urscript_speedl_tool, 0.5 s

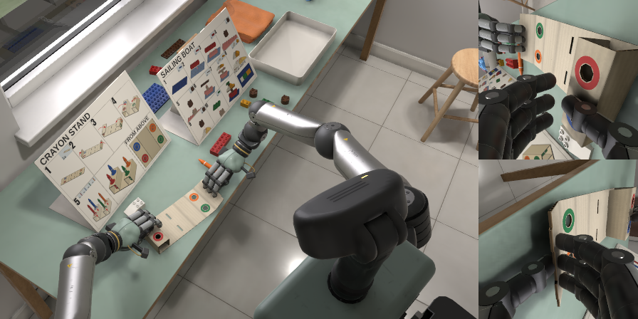R -42 1308 877, -57 60 -56, -43 -80 -42, 0, tips 0 -10 144, 23 6 146, 0 5 146, -23 5 146. L -218 1265 718, 52 55 65, -36 84 -41, 6, tips 0 13 145, 23 -11 147, 0 -11 147, -23 -11 147. Base. Camera 1336, 3 79 61, 100 -3 0

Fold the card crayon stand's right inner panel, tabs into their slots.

speedl(in_tool([0.001, 0.021, 0.006, 0.54, 0.00, 0.00]), a=5) # right
rq_move(255) # right
set_thumb([0.000, 0.000, 0.000]) # right
set_index([0.000, 0.000, 0.000]) # right
set_middle([0.000, 0.000, 0.000]) # right
set_ring([0.000, 0.000, 0.000]) # right
speedl(in_tool([0.000, 0.000, 0.000, 0.00, 0.00, 0.00]), a=5) # left
rq_move(213) # left
set_thumb([0.000, 0.000, 0.000]) # left
set_index([0.000, 0.000, 0.000]) # left
set_middle([0.000, 0.000, 0.000]) # left
set_ring([0.000, 0.000, 0.000]) # left
set_base([0.000, 0.000, 0.000])
